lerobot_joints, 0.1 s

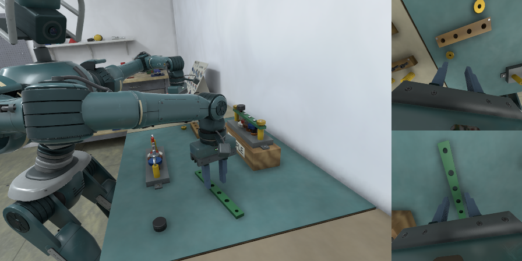R joints 98 23 -107 77 -80 78 -73, 536 -110 37, 0 0 -100, -81 -58 0, 37. L joints 128 78 -123 126 -82 90 37, 343 329 104, -1 2 -100, -16 -99 -1, 41. Torso joints 346. Base. Camera 593 -595 384, -18 91 -37, 98 16 -8
{"right_j1.pos": 97.9, "right_j2.pos": 22.6, "right_j3.pos": -107.5, "right_j4.pos": 77.4, "right_j5.pos": -79.6, "right_j6.pos": 77.8, "right_j7.pos": -72.9, "right_grip.pos": 33, "left_j1.pos": 127.8, "left_j2.pos": 77.5, "left_j3.pos": -122.9, "left_j4.pos": 125.9, "left_j5.pos": -81.5, "left_j6.pos": 90.1, "left_j7.pos": 36.9, "left_grip.pos": 37, "t1.pos": 346.3, "forward.pos": 0.0, "left.pos": 0.0, "turn_left.pos": 0.0}

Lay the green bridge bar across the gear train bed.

{"right_j1.pos": 97.9, "right_j2.pos": 22.6, "right_j3.pos": -107.5, "right_j4.pos": 77.4, "right_j5.pos": -79.6, "right_j6.pos": 77.8, "right_j7.pos": -73.0, "right_grip.pos": 33, "left_j1.pos": 123.1, "left_j2.pos": 82.0, "left_j3.pos": -125.2, "left_j4.pos": 124.8, "left_j5.pos": -88.0, "left_j6.pos": 85.7, "left_j7.pos": 40.2, "left_grip.pos": 37, "t1.pos": 346.4, "forward.pos": 0.0, "left.pos": 0.0, "turn_left.pos": 0.0}
